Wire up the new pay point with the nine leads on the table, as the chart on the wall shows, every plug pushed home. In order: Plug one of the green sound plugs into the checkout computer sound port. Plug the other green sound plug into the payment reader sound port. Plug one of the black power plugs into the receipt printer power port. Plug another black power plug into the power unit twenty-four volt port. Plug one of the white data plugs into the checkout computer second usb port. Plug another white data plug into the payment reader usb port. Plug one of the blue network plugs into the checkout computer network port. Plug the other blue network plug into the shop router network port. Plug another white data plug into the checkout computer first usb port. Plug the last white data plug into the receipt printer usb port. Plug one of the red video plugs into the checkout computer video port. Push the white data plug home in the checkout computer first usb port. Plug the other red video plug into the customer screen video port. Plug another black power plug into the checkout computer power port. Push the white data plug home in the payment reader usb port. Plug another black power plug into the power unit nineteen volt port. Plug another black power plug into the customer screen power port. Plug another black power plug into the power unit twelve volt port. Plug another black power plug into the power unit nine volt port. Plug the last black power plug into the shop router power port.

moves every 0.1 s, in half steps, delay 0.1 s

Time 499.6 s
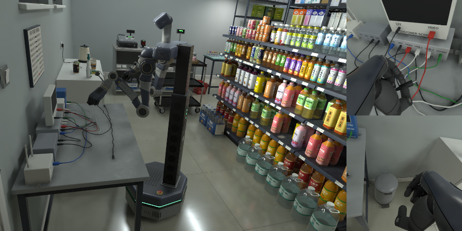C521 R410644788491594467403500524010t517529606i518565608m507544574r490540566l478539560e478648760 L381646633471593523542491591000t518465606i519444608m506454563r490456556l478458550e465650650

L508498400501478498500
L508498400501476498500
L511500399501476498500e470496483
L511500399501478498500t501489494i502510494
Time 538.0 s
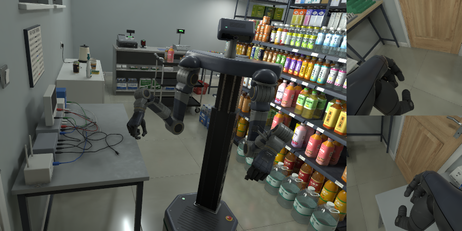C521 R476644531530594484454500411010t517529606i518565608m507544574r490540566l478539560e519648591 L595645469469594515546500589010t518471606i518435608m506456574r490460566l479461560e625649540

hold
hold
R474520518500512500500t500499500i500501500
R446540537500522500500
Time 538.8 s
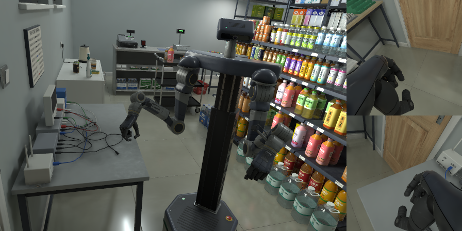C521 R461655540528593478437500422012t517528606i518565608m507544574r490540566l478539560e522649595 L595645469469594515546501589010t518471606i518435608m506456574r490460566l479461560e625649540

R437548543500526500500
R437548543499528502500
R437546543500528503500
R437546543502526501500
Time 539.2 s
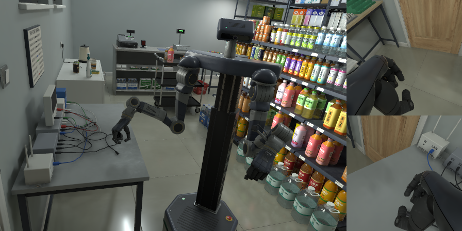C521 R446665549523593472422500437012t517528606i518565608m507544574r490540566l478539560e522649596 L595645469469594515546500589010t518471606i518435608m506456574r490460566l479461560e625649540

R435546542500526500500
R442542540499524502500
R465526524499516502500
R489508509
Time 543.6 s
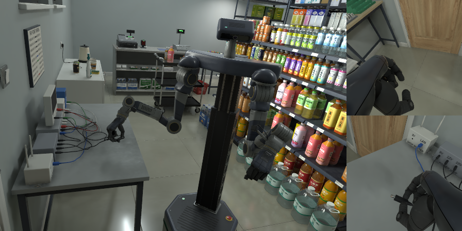C521 R440665554523593472422500437000t518535605i519556607m507545562r490543555l478542551e518648594 L595645469469594515546500589010t518471606i518435608m506456574r490460566l479461560e625649540

hold
R510512473
R521528444
R525534432
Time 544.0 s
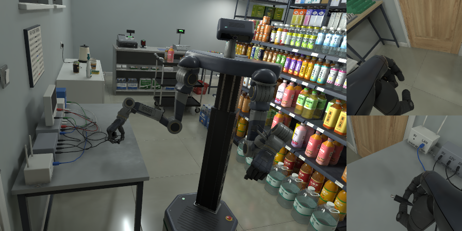C521 R442668548523593473422500437000t518535605i519556607m507545562r490543555l478542551e520649595 L595645469469594515546501589010t518471606i518435608m506456574r490460566l479461560e625649540

R525532432m500500501
R523534438i501494497
R517538448t501508496
R511544471t501510495i501492496
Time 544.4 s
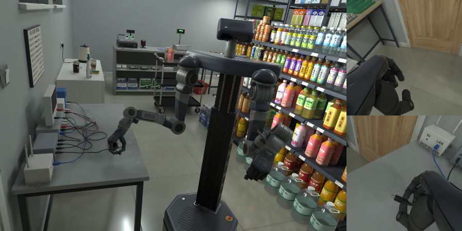C521 R447676534523593473422501437000t518535605i519556607m507545563r490543555l478542551e523649595 L595645469469594515546500589010t518471606i518435608m506456574r490460566l479461560e625649540

R506548492t501509496m500500499
R503540500t501508496i501493496
R502528501t501506497i501495497
Rt500502499i500498499m500500501
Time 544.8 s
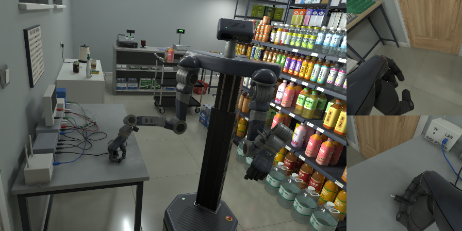C521 R447685533523593472422500437000t519535605i519556607m507545562r490543555l478542551e524650597 L595645469469594515546501589010t518471606i518435608m506456574r490460566l479461560e625649540

R502506504t500499500i500501500m500500501
R500506503t500498500i500502500
Rt500497500i500503501
Rt499495501i499505501
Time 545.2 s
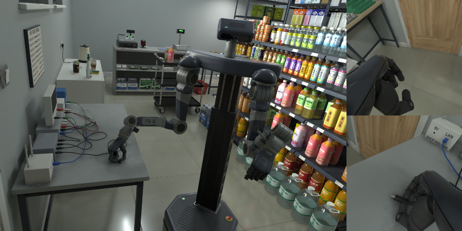C521 R447685533522593472422500437003t519533605i519557606m507545563r490543555l478542551e524650597 L595645469469594515546500589010t518471606i518435608m506456574r490460566l479461560e625648540

Rt498489503i498512502m500499505r500498504l500498504
Rt498488503i498514501m500499506r500496505l500499503
Rt498489502i498513501m500500506r500499505l501498506
Rt497492502i498508501m500500506r500499503l500500503
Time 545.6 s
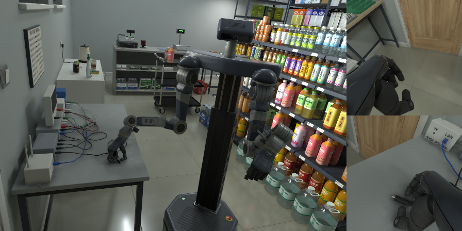C521 R447685533522593472422500437018t518524606i517570607m507544569r490540560l478540554e524650596 L595645469469594515546501589010t518471606i518435608m506456574r490460566l479461560e625648540

R504504505t498497501i499502501m500500506r500500506l501499505
R504486505t499506499i501493498m500499503r500499504l501499502
R500468507t501515496i503484495m500500498r500501500l501500499
R489454515t502520492i504481491r500500497
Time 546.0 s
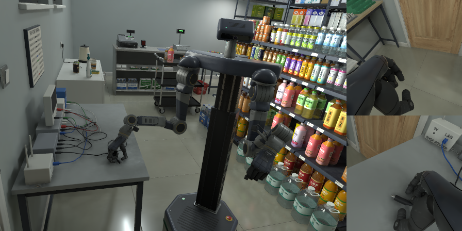C521 R447681533523593473422500437011t517528605i518565605m507544573r490540564l479539558e524650596 L595645469469594515546500589010t518471606i518435608m506456574r490460566l479461560e625649540

R484454523t502516494i503486494m500500497r500500497
R487470518t499490503i498510505m499500503r500500502l500499503
Rt499485506i498513506r500500502l500499503
Ri497513506r500500502
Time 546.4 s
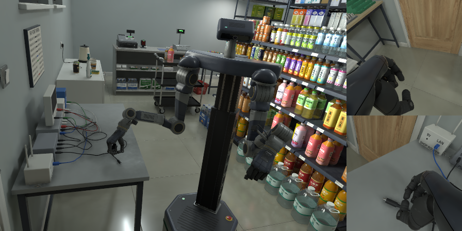C521 R445675536523593472422500437008t518531604i519564606m506544573r490540564l479539559e522649595 L595645469469594515546501589010t518471606i518435608m506456574r490460566l479461560e625649540

Rm500500501r500500502l500500501
R503502500t500501501i499499502
R510518490500502500500t500504499i500495499m500500499r500500501
R516536482498504499500t500502500i500498500m501500500
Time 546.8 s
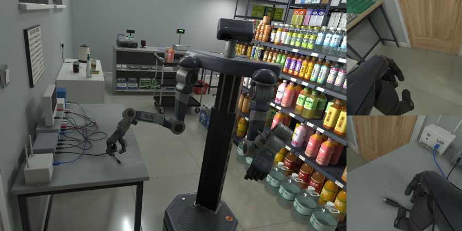C521 R445677535522593472422500438012t517528606i517566608m506544574r490540566l478539559e522649595 L595645469469594515546501589010t518471606i518435608m506456574r490460566l479461560e625649540

R515542486498504499500t500506498i501494497m500500499r500500499l500500499
R507536493t500499501i500501501m500500501r500500501l501500500
R504528498i500501501r500500501
R502520501t500497501l500500501
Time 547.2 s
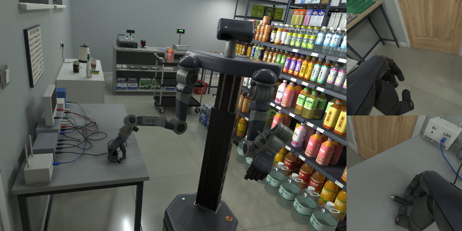C521 R447685533522593471421500439009t518529606i518564607m506543574r490540566l479539559e525650597 L595645469469594515546500589010t518471606i518435608m506456574r490460566l479461560e625648540

R502516504
Rt500503501i500496501
hold
R503514502
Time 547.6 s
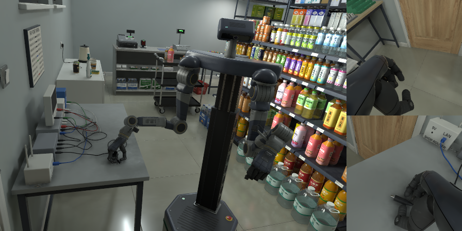C521 R447685533521593471421499439007t518531605i518562607m506543574r490540566l478539560e525650597 L596645469469594515546501589010t518471606i518435608m506456574r490460566l479461560e625648540

Rt499503501i500496501
Rt499503501i500496501
Ri500496501
Rt499503501i500496501
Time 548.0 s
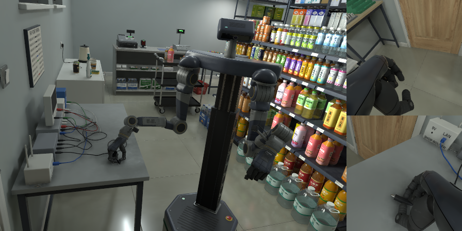C521 R447685533521593471421499439002t518534606i518558607m506543574r490540566l478539560e525650597 L595645469469594515546501589010t518471606i518435608m506456574r490460566l479461560e625648540

Rt499501499i500498499
Rt500508496i502491495m500500498r500500497l501500498
Rt501515492i503486491m500500497l501500497
R504506505t501517491i503484491m500500497r500500497
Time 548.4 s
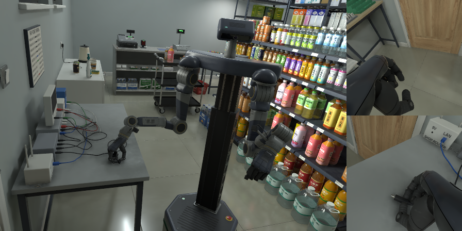C521 R447685533522593471421499439000t519535604i519556606m506544572r490540564l479539558e525650597 L595645469469594515546501589010t518471606i518435608m506456574r490460566l479461560e625649540

R504494505t501517491i503484491m500500497r500500497l501500497
R502470504t501517491i503483490m500500497r500500497
R502438501t502516491i503484490m500500497r500500497l501500498
R502418501t501512494i502488493m500500497r500500497l500500498
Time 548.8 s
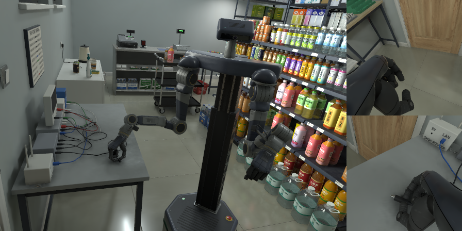C521 R447678533522593471421500439000t518536605i519556607m506544569r490540561l480539555e524650596 L595645469469594515546500589010t518471606i518435608m506456574r490460566l479461560e625649540

R502414501t500508496i501492496m500500497l500500498
R499432502500500500500t501510495i501490495m500500497r500501497l500500498
R499468502t501509495i500491495m500500497l500501498
R502492501500500500500t501508496i501492496m500500497
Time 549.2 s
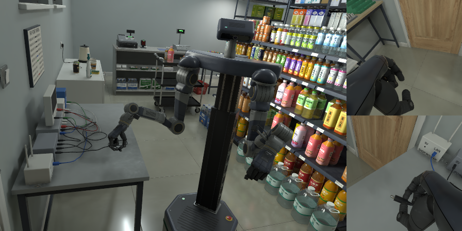C521 R447665533522593471421500439000t518535606i519556608m506544565r491541558l479539553e520649593 L595645469469594515546501589010t518471606i518435608m506456574r490460566l479461560e625649540

R502500501m500501498r499501499l500501499
Rr499501499l500501499
hold
B500499501
Rr500502499l500501499 B502494509
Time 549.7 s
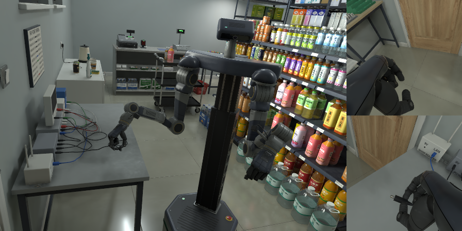C521 R447665533522593471421500439000t518535606i519556608m506545563r490542557l478541551e520649593 L595645469469594515546500589010t518471606i518435608m506456574r490460566l479461560e625649540

B506484522
B510474537
B513465549
B516458559
